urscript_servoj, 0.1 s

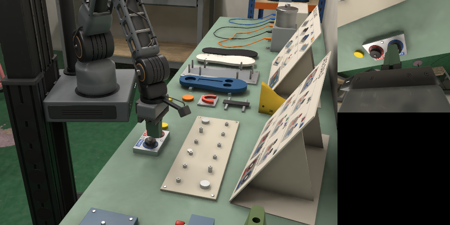R joints 56 23 119 0 38 -34, 279 -322 910, 0 0 -100, -37 -93 0, 0. Torso joints 501. Base. Camera 344 -1276 1469, -2 89 -46, 100 2 -1
servoj([0.9725, 0.3934, 2.0822, 0.0033, 0.6647, -0.5949])
rq_move(255)
set_torso([0.501])
set_base([0.000, 0.000, 0.0000])

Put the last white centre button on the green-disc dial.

servoj([0.9196, 0.4334, 2.0157, 0.0025, 0.6893, -0.2621])
rq_move(193)
set_base([0.000, 0.000, -0.0001])
